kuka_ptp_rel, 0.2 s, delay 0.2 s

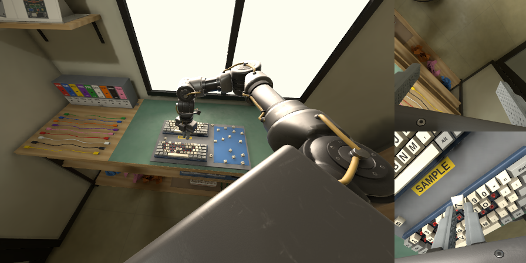R joints 85 32 -103 89 -71 3 30, 535 -235 864, -6 12 -99, -90 -44 1, 13. L joints -19 136 22 110 -69 39 134, 432 450 1195, 0 0 -100, 0 100 0, 110. Torso joints 766. Head -33 50. Camera 115 -41 1457, 54 -35 -77, -54 -84 0

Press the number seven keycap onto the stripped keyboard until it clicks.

R: PTP_REL {A1 -1.42, A2 -0.02, A3 1.89, A4 2.79, A5 0.07, A6 -4.83, A7 21.13}
R: GRIP(3.2)
L: PTP_REL {A1 0.09, A2 0.03, A3 0.00, A4 0.01, A5 -0.05, A6 0.06, A7 -0.01}
